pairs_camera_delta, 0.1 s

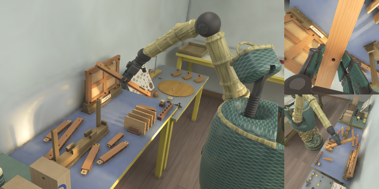R -114 -105 1685, -56 59 58, -11 65 -76, 41. Base. Camera 995, 8 -88 -46

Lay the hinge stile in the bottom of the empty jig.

position x=-6 y=+3 z=-38 rotation rx=-2.8 ry=+3.4 rz=+8.1 grip=-14 | base forward=+0 left=+0 turn_left=+0.0
